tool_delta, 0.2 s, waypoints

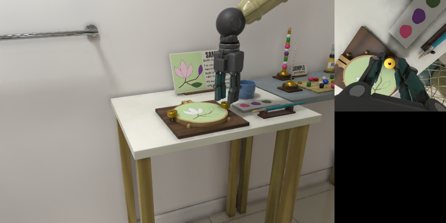R 189 283 834, 0 100 1, 70 0 -72, 37. Base. Camera 351, -1 37 93, 100 3 0

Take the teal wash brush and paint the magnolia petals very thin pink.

R506508485503502475500 B500500500
